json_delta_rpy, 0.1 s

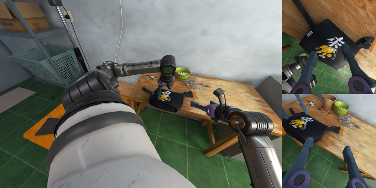R 507 218 131, 36 75 -56, 90 -44 0, 88. L 419 419 99, 22 15 -96, 97 5 23, 72. Camera 77 74 505, 32 65 -69, 90 -45 0

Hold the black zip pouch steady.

{"right": {"position": {"x": -2.2, "y": 10.4, "z": -4.1}, "rotation": {"roll": 0.0, "pitch": 0.0, "yaw": 0.5}}, "left": {"position": {"x": 6.3, "y": 10.4, "z": -2.6}, "rotation": {"roll": 0.2, "pitch": 1.5, "yaw": -5.5}}}
